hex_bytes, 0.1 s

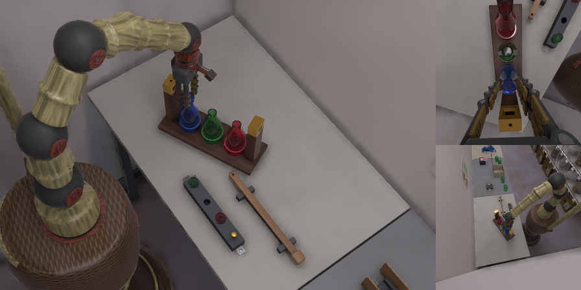R -68 1569 1055, 0 100 -1, -50 0 -86, 45. Base. Camera 1756, 1 87 49, 100 -1 0

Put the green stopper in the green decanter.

7FF7FC7EA800800800A8A800800800
